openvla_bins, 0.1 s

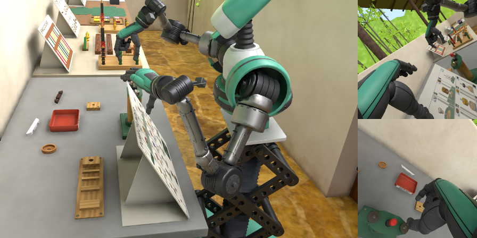R -200 -239 1323, -6 89 46, -99 -2 -10, 27, tips 15 17 124, 16 74 125, 6 44 74, -10 40 66, -21 39 60. L -115 -76 1039, -41 46 79, 43 86 -28, 96, tips 15 12 123, 21 -106 124, 4 -106 125, -13 -107 122, -28 -104 102. Base. Camera 1536, 7 -89 -46

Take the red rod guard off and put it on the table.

128 129 128 128 128 128 60 127 122 129 127 134 129 128 128 128 128 128 129 128 128 128 128 128 128 128 128 128 255 128 128 128 128 128 128 128 128 128 128 128 128 128 128 128 128 128 128
